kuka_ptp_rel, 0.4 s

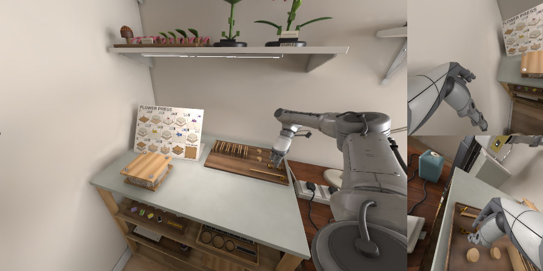R joints 62 85 -80 59 137 -96 -127, 479 -652 43, 0 0 -100, -34 94 0, 7, tips 16 34 134, 17 67 135, 7 47 81, -11 44 72. L joints 101 84 -71 97 -89 79 -142, 604 300 379, 0 0 -100, -100 0 0, 104, tips 9 10 133, 25 -112 135, 6 -113 135, -11 -113 131. Torso joints 685. Base. Head -27 30. Camera 136 -42 558, 77 -39 -51, -45 -89 0

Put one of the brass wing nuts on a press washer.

R: PTP_REL {A1 -1.50, A2 -1.59, A3 0.35, A4 -1.67, A5 -0.38, A6 0.24, A7 -1.50}
